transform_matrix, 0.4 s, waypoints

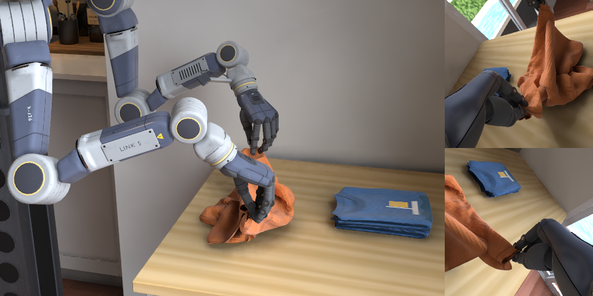R 539 -198 130, 5 2 -100, 91 41 5, 0, tips 13 45 125, 24 52 126, 3 45 124, -12 47 122, -28 49 110. L 468 128 132, 3 -4 -100, -72 69 -5, 0, tips 13 -41 124, 23 -50 126, 4 -53 125, -13 -47 121, -27 -48 109. Base. Camera 781 -1324 707, -24 90 -36, 97 26 -1
right matrix: -0.415 0.908 0.049 0.539 0.910 0.415 0.019 -0.198 -0.003 0.053 -0.999 0.130; gripper: 0.000; thumb: 0.013 0.045 0.125; index: 0.024 0.052 0.126; middle: 0.003 0.045 0.124; ring: -0.012 0.047 0.122; little: -0.028 0.049 0.110
left matrix: -0.688 -0.725 0.031 0.468 -0.725 0.687 -0.042 0.128 0.009 -0.051 -0.999 0.132; gripper: 0.000; thumb: 0.013 -0.041 0.124; index: 0.023 -0.050 0.126; middle: 0.004 -0.053 0.125; ring: -0.013 -0.047 0.121; little: -0.027 -0.048 0.109
base: 0.000 0.000 0.000

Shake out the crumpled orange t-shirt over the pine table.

right matrix: -0.414 0.906 0.088 0.507 0.910 0.413 0.036 -0.196 -0.004 0.095 -0.995 0.180; thumb: 0.019 0.076 0.109; index: 0.019 0.032 0.117; middle: 0.005 0.039 0.121
left matrix: -0.745 -0.664 0.060 0.473 -0.667 0.741 -0.080 0.150 0.009 -0.100 -0.995 0.182; thumb: 0.018 -0.070 0.110; index: 0.019 -0.032 0.117; middle: 0.004 -0.046 0.122; little: -0.027 -0.049 0.109
